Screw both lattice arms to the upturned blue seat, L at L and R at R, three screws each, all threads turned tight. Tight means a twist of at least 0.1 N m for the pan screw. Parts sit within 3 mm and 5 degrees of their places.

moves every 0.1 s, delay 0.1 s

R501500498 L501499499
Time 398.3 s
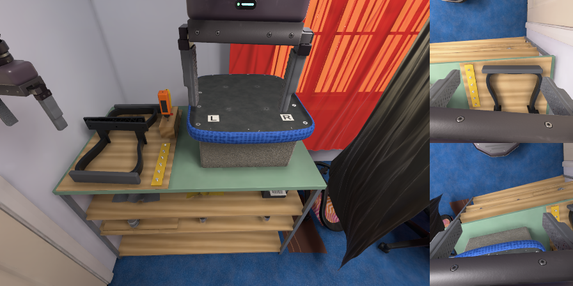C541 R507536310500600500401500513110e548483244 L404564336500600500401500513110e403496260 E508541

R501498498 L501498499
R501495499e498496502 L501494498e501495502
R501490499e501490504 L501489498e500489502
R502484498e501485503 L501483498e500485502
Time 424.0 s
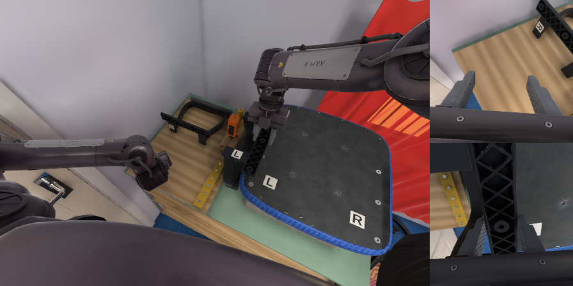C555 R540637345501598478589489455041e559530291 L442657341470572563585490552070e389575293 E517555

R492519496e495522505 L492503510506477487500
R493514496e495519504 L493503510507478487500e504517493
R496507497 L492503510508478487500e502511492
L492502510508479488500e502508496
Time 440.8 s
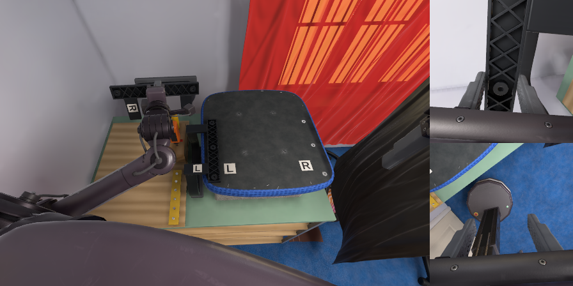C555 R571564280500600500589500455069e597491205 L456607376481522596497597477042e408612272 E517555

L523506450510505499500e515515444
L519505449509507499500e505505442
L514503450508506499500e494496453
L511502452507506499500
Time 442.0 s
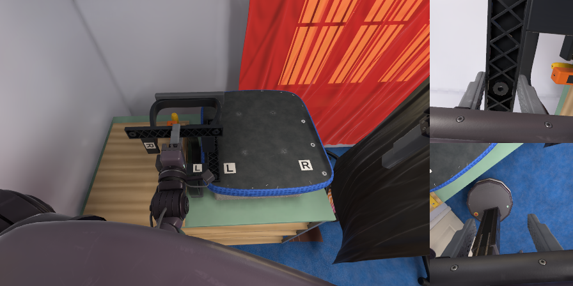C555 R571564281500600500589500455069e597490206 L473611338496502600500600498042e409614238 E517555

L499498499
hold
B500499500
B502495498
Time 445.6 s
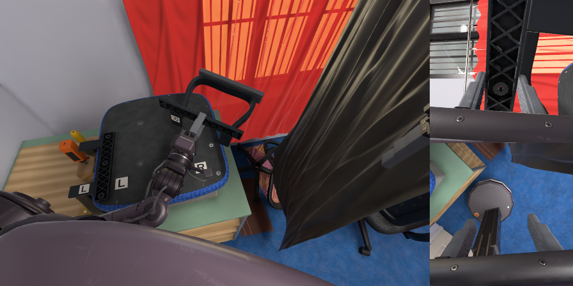C555 R571564281500600500589500455069e597491205 L492613352543486589490597520042e396606258 E517555

L529498510506523510500
L527498508506524510500
L525498507505524510500
L523497505504523511500
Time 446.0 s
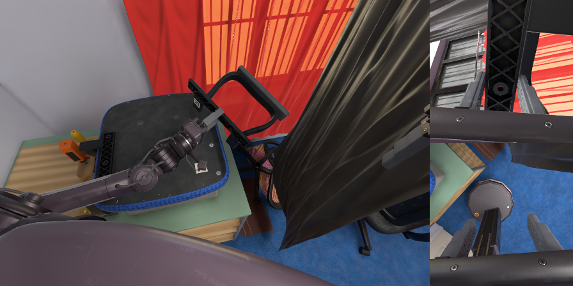C555 R571564281500600501589500455069e597491206 L504614357572491569484594530042e391597273 E517555

L521496502503523512500
L519495499503523512500
L518494498502523512500
L517494497502522513500
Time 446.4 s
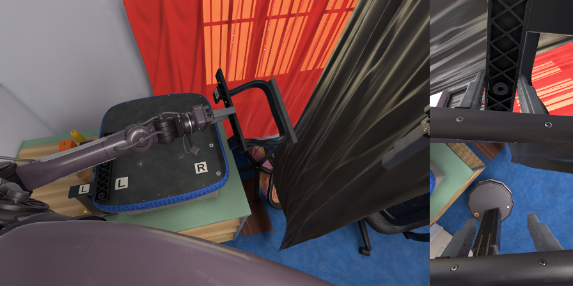C555 R571564281500600501589500455069e597491205 L514614359593506537478590539042e392590286 E517555

L515494495502521514500
L513494494503521514500e525484538
L512494493504520514500e528480538
L511494493506519515500
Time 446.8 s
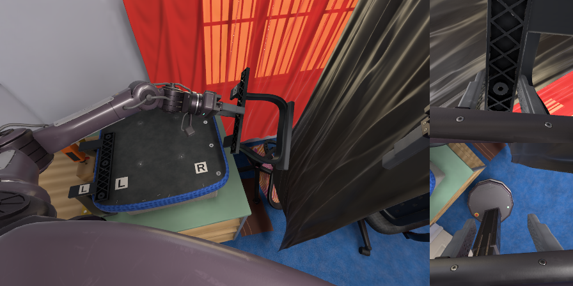C555 R571564280500600501589500455069e597491205 L521613357595533500472582549042e401583302 E517555

L510494492508519515500
L510494493510520513500
L511496494512520511500
L512498494514520510500
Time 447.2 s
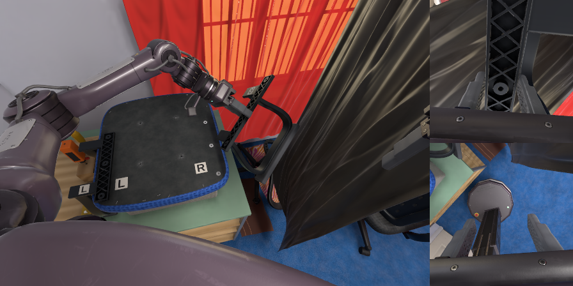C555 R571564280500600501589500455069e597491205 L525613354579557477470568566042e416572317 E517555

L510502495515519508500
L507504496516519506500
L503507497516519505500e525476510
Re499499504 L500509498516520504500e523474507
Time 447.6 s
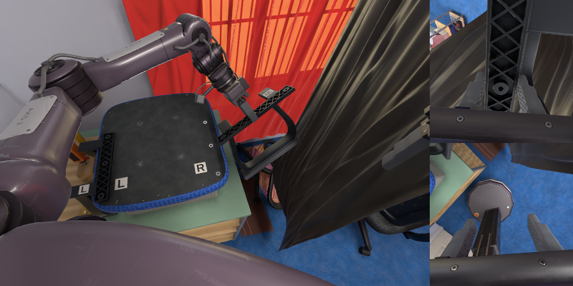C555 R571564280500600501589500455069e597491205 L529614352560575471484547587042e429562325 E517555

L497512498517521503500e518481505
Re497502503 L493514498516521502500e514489503
L491513499515522501500
L488517498514523501500
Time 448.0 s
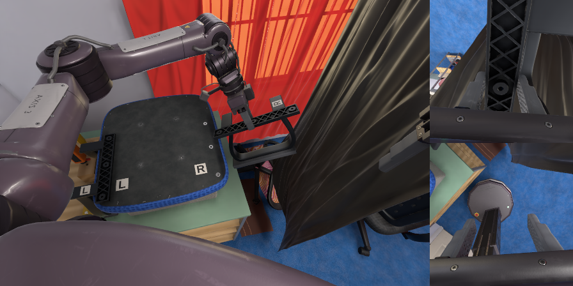C555 R571565280500600501589501455069e597491205 L529621352545585474512523596042e436554327 E517555

L488514499514523501500
L485517499514523502500
L484517499513523503500
L482516499512524504500
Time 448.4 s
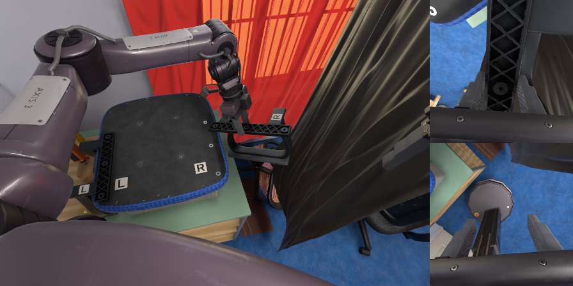C555 R571564280500600501589500455069e597491205 L523628352533592478546505589042e438551327 E517555

L481516500512524505500
L480516501512524505500
L480517501511524505500e506493499
Re499499504 L480516501511524506500
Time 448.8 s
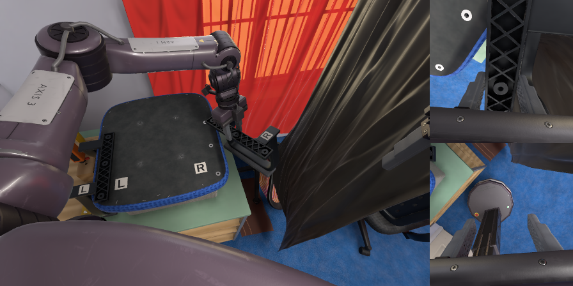C555 R571564280500600501589500455069e597491205 L515637353518597486575496566042e440548327 E517555

L479515501510524506500
L480514501509522506500
L484513500507518505500
L489506501505513503500
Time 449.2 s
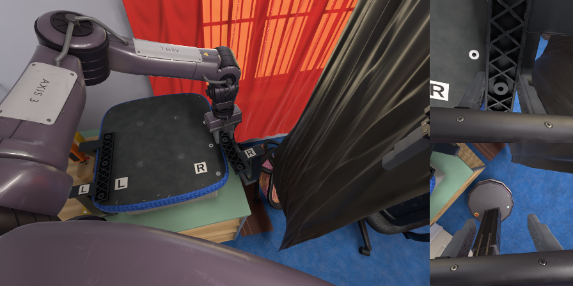C555 R571564280500600501589500455069e597491205 L507644354505600495593497537042e442545327 E517555

L494502500502507501500
hold
hold
hold
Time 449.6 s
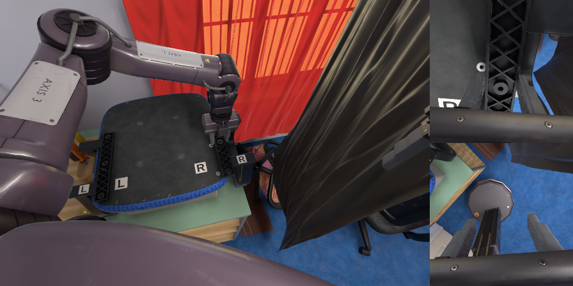C555 R571564280500600501589500455069e597491205 L504647354499600500598501521042e443544327 E517555

hold
hold
L499498499
L498498499
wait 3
L491501501499501498500
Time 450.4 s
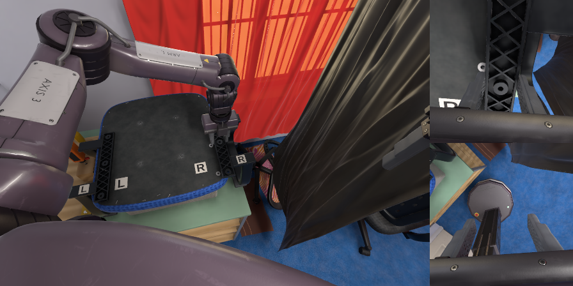C555 R571564280500600501589500455069e597491205 L503647354499600500598501522042e442544327 E517555

L482505503497501498500
L480507503497500499500
L485507503
L492505501500500499500
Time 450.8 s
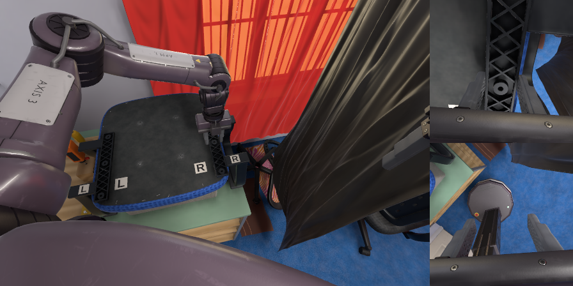C555 R571564280500600501589501455069e597491205 L498649355500600496598501521042e439546327 E517555

L497504500
L500503499
L500503498
hold
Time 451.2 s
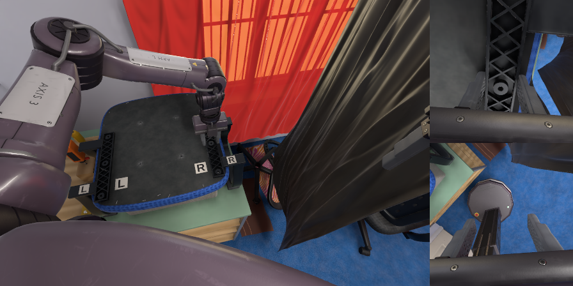C555 R571564280500600501589500455069e597491205 L495653356500600495598501521042e438547327 E517555

hold
L500500499500500499528
hold
hold
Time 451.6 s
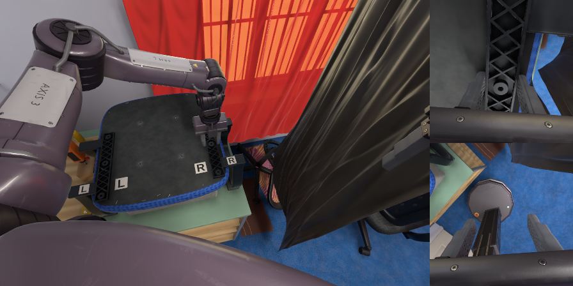C555 R571564280500600501589500455069e597491205 L496653356500600495598501520042e439548327 E517555

hold
hold
hold
hold
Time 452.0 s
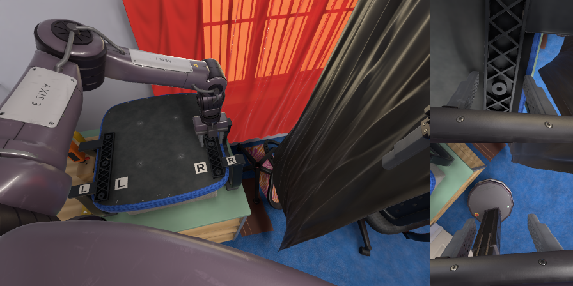C555 R571564280500600501589500455069e597491205 L496653356500600495598501520068e439548327 E517555

hold
L499497499
L499486500
L499475498
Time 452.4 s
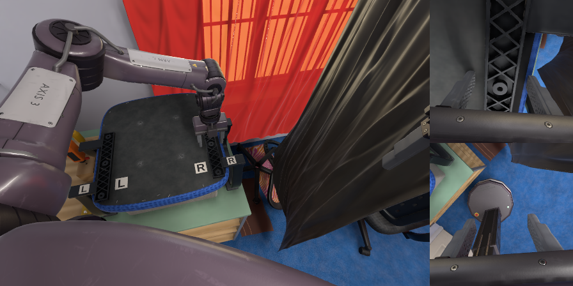C555 R571564280500600501589500455069e597491205 L496653356501600495598500520070e438548327 E517555

L496476484497498499500
L491482468494496498500
L488489456491496497500
L485493448490495496500
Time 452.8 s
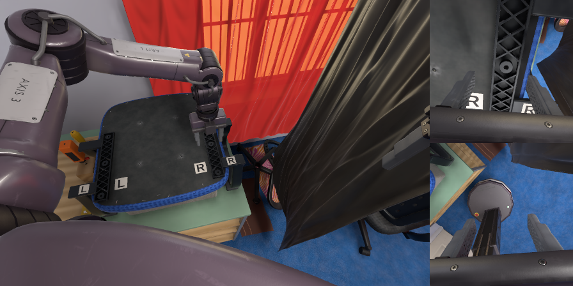C555 R571564280500600501589501455069e597491205 L494644349503600491597500523070e431544326 E517555

L484496445491495496500
L484498445491496496500e466503488
L484500445492496496500
L482502446493496497500
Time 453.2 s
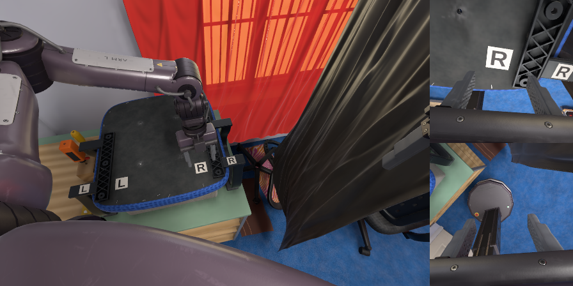C555 R571564280500600501589501455069e597491205 L489642330509597479596498529070e416545321 E517555

L480506448494496497500
L478510450495496498500
L476514452496496499500
L474518456498495500500e474510478
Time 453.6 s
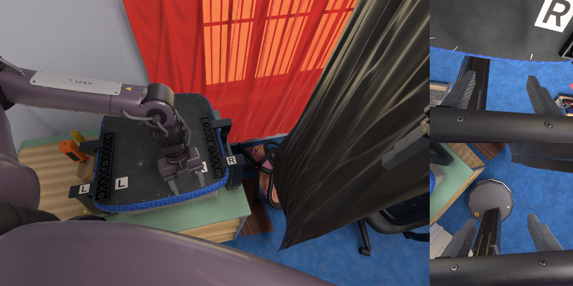C555 R571564280500600501589501455069e597491205 L479645304515594470593496536070e401550312 E517555

L472524462500493501500e475508476
L470530468502491503500e477515474
L467533473505490506500e477516473
L465535477508488508500e481514473
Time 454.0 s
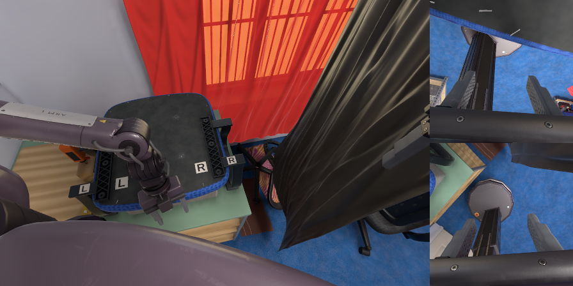C555 R571564281500600501589501455069e597491206 L467655287517594472589498546070e390555302 E517555

L464536482511486510500e485512476
L462536484513485513500e488513480
L461534484515486515500
L462530484516486516460
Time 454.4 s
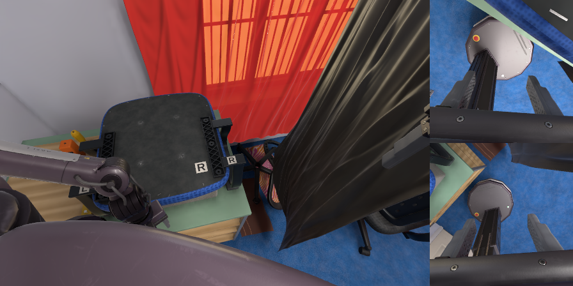C555 R571564281500600501589500455069e598491206 L451671279506599489577502564070e383561291 E517555

L462525483517487517460e503520495
R501500499 L461521481517486518460e504524495
L459518477515484517460e505523497
L456517475512481515472
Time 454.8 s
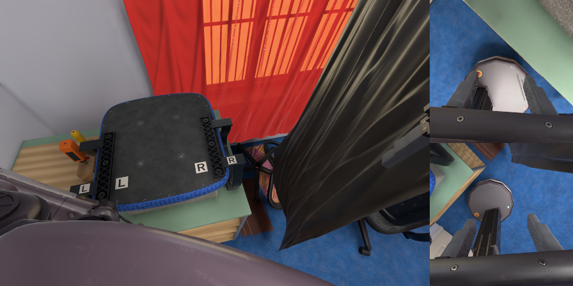C555 R571564281500600501589500455069e597491206 L434683271480597512561503579054e383569288 E517555

L453515475505478512500
L452513477499475507500
L448511479496474502500
L449510483494474498500
